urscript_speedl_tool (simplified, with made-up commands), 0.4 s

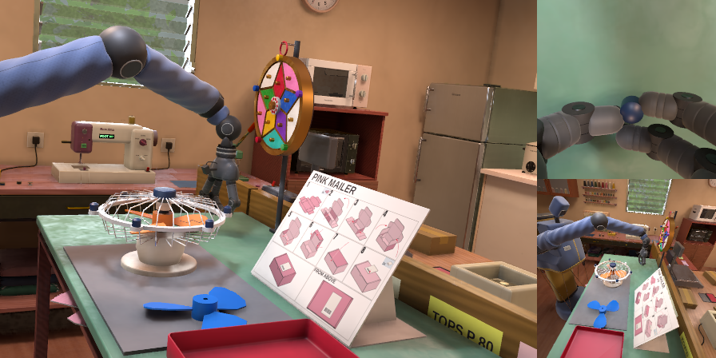R -108 412 1754, -1 100 0, -69 -1 73, 2, tips 0 -13 159, 15 19 161, -15 2 158. Base. Camera 1333, 2 16 99, 99 -10 0

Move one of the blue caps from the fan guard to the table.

speedl(in_tool([-0.020, 0.009, 0.123, 0.01, -0.01, 0.03]), a=5)
rq_move(255)
set_thumb([0.000, 0.000, 0.000])
set_index([0.000, 0.000, 0.000])
set_middle([0.000, 0.000, 0.000])
set_base([0.000, 0.000, 0.000])
